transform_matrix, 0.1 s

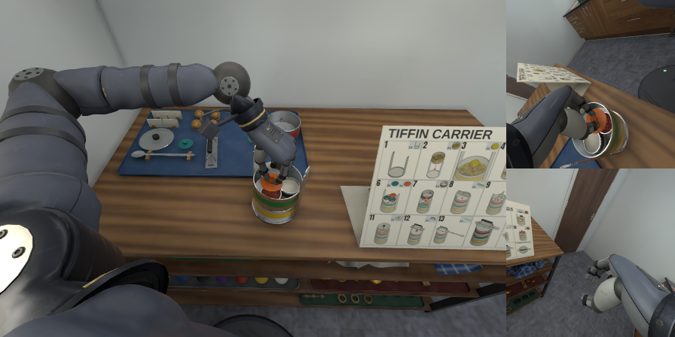R 208 -550 323, 35 -1 -94, 80 -52 30, 26, tips 15 26 124, 24 67 125, 6 67 125, -10 40 66, -21 39 59. L 412 156 153, 0 0 -100, -3 100 0, 3, tips 16 -34 125, 16 -58 126, 7 -45 63, -10 -43 56, -22 -42 51. Head 30 49. Camera 118 39 543, 57 33 -75, 50 -87 0
right matrix: 0.494 0.797 0.348 0.208 0.852 -0.523 -0.013 -0.550 0.172 0.304 -0.937 0.323; gripper: 0.026; thumb: 0.015 0.026 0.124; index: 0.024 0.067 0.125; middle: 0.006 0.067 0.125; ring: -0.010 0.040 0.066; little: -0.021 0.039 0.059
left matrix: -0.999 -0.034 0.002 0.412 -0.034 0.999 0.003 0.156 -0.002 0.003 -1.000 0.153; gripper: 0.003; thumb: 0.016 -0.034 0.125; index: 0.016 -0.058 0.126; middle: 0.007 -0.045 0.063; ring: -0.010 -0.043 0.056; little: -0.022 -0.042 0.051
head: 0.520 0.849

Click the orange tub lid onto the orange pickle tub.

right matrix: 0.493 0.797 0.349 0.208 0.853 -0.522 -0.013 -0.550 0.172 0.304 -0.937 0.323; thumb: 0.015 0.025 0.124; index: 0.024 0.066 0.125; middle: 0.006 0.067 0.126
left matrix: -0.999 -0.034 0.006 0.412 -0.034 0.999 -0.004 0.155 -0.006 -0.004 -1.000 0.146; gripper: 0.000; thumb: 0.018 -0.052 0.119; index: 0.019 -0.040 0.119; ring: -0.010 -0.043 0.055
